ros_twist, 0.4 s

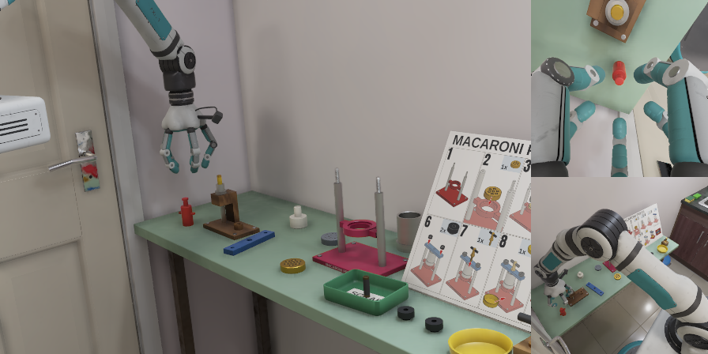R 643 102 158, -1 1 -100, -76 65 1, 61, tips 0 -39 147, 37 -12 146, 23 31 146, -22 31 146, -36 -12 147. Camera -460 -1169 542, 71 66 -25, 66 -75 -9

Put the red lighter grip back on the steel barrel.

twist: {linear: {x: -0.009, y: 0.044, z: -0.086}, angular: {x: -0.01, y: -0.04, z: 1.09}}
gripper: {position: 0.061}
thumb: {thumb_x: 0.000, thumb_y: 0.000, thumb_z: 0.000}
index: {index_x: 0.000, index_y: 0.000, index_z: 0.000}
middle: {middle_x: 0.000, middle_y: 0.000, middle_z: 0.000}
ring: {ring_x: 0.000, ring_y: 0.000, ring_z: 0.000}
little: {little_x: 0.000, little_y: 0.000, little_z: 0.000}
